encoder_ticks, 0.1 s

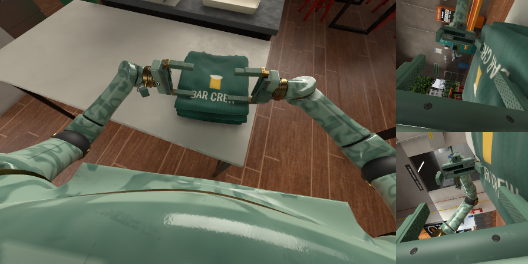R joints 47 42 -51 93 -57 62 -15, 485 -67 143, -2 100 -4, 0 -4 -100, 110. L joints 34 32 -27 93 144 -77 34, 487 83 141, 1 -100 -3, 0 3 -100, 110. Torso joints 275. Base. Head 8 66. Camera 151 8 486, 40 6 -91, 14 -99 0
2584,2524,1473,3112,1402,2758,1881,110,2435,2413,1739,3111,3683,1176,2434,110,275,0,0,2048,2140,2798

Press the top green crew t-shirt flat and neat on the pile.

2585,2523,1472,3107,1401,2760,1878,110,2437,2412,1738,3108,3683,1175,2433,110,275,0,0,2048,2140,2798
